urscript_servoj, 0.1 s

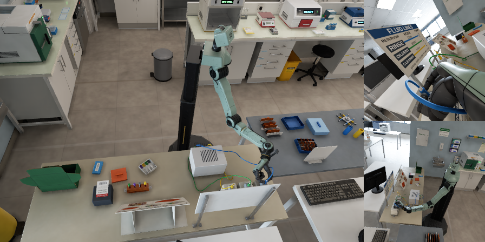R joints 44 34 68 -67 -65 148, 489 -672 184, 39 -86 -32, -91 -41 -1, 2, tips 22 41 128, 24 69 131, 8 54 76, -13 52 67. Torso joints 661. Base. Camera -34 -1465 1571, -6 66 -75, 99 16 6
servoj([0.7722, 0.5892, 1.1854, -1.1706, -1.1376, 2.5818])
rq_move(251)
set_thumb([0.022, 0.041, 0.128])
set_index([0.024, 0.069, 0.131])
set_middle([0.008, 0.054, 0.076])
set_ring([-0.013, 0.052, 0.067])
set_torso([0.661])
set_base([0.000, 0.000, 0.0000])

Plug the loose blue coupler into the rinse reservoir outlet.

servoj([0.7703, 0.5883, 1.1761, -1.1836, -1.1341, 2.5920])
rq_move(255)
set_thumb([0.023, 0.050, 0.124])
set_index([0.027, 0.061, 0.126])
set_base([0.000, 0.000, 0.0006])
